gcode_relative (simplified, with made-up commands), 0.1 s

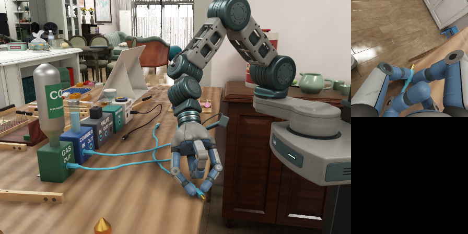R 466 209 18, -2 70 -71, 100 2 -2, 9, tips 0 -9 153, 21 0 125, 0 19 158, 23 0 99. Base. Camera 616 820 380, -14 -95 -29, -99 15 0

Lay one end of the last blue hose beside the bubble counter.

G91 G1 X0.0 Y0.0 Z0.0 A0.0 B0.0 C0.0 S14.9
M100 (thumb) 0.0 -3.0 3.7
